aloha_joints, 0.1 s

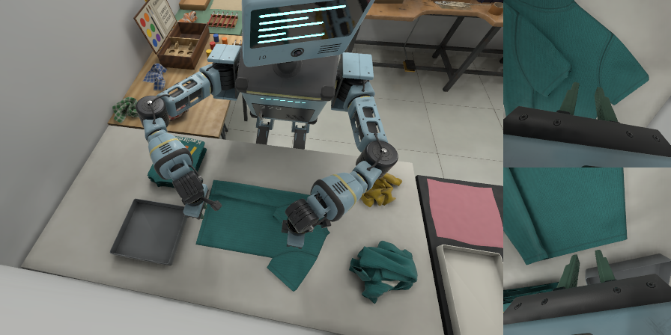R joints 128 38 -101 84 -84 84 -44, 584 -237 889, 1 0 -100, 100 -1 1, 30. L joints 119 16 -88 66 88 -91 -41, 620 101 886, 1 -1 -100, 100 0 1, 30. Torso joints 358. Base. Camera 868 31 1741, -50 -12 -86, -18 98 -3
[2.082, 0.285, -1.528, 1.148, 1.535, -1.585, -0.710, 0.27, 2.236, 0.664, -1.763, 1.475, -1.462, 1.467, -0.763, 0.27, 0.358, 0.000, 0.000, 0.000]

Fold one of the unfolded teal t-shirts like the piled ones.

[2.082, 0.285, -1.528, 1.150, 1.535, -1.585, -0.708, 0.27, 2.237, 0.665, -1.764, 1.476, -1.461, 1.467, -0.763, 0.27, 0.358, 0.044, 0.001, -0.002]
